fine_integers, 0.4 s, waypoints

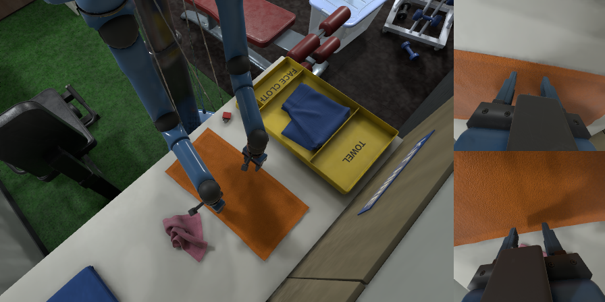R 523 -318 46, -1 0 -100, 100 6 -1, 51. L 509 -71 46, 0 -7 -100, 100 6 -1, 52. Base. Camera 783 -437 1206, -31 26 -91, 70 71 -4
52307,-31841,4621,-21516,-22842,66,5136,50900,-7141,4650,21228,22535,-773,5181,0,0,0

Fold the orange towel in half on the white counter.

52329,-31531,1800,-21524,-22856,43,5135,50879,-7081,1936,21357,22668,-442,5181,-7,1,0
